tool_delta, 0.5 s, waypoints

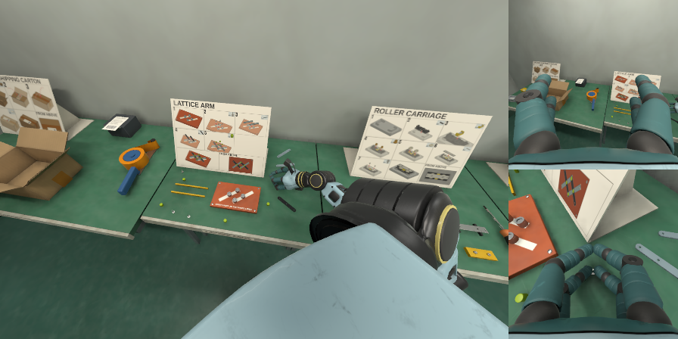R 89 597 433, -61 62 49, 63 0 78, 0, tips 19 -7 131, 19 7 131, -19 8 132, -19 -9 132. L -496 88 -54, -9 7 99, 100 1 9, 112, tips 19 66 131, 19 -66 131, -19 -66 131, -19 66 131. Base. Head -38 51. Camera 628, 0 78 63, 100 0 0

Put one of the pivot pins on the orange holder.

R534455508508501493500t500502499i500495497m500494497r500506497 L500500500 B500500500
